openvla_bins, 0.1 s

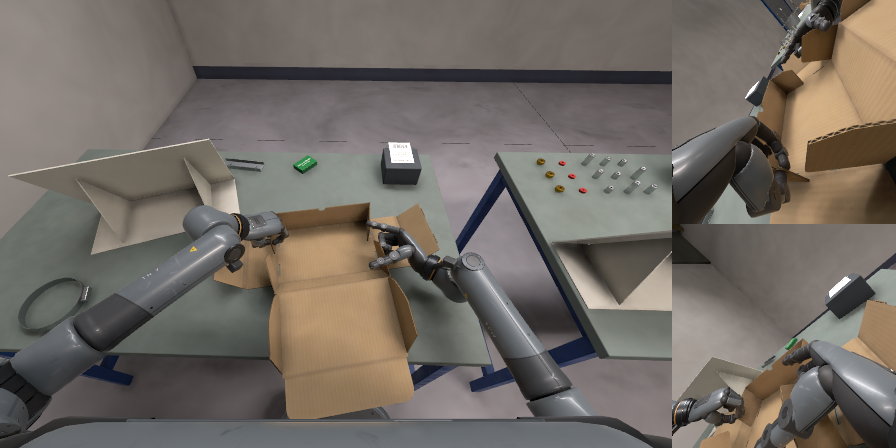R 92 52 684, -100 4 8, 2 -77 63, 72, tips 18 -14 122, 29 105 124, 6 44 75, -13 40 66. L -169 49 740, -2 44 90, -81 52 -27, 0, tips 12 -35 108, 24 -46 107, 6 -45 62, -14 -42 56. Base. Head 0 52. Camera 659, 0 -62 -79

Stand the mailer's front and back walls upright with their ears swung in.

127 123 131 128 128 128 188 128 128 128 128 128 128 128 128 128 128 128 128 128 128 128 128 128 128 0 128 128 128 128 128 128 128 128 128 128 128 128 128 128 128 128 128
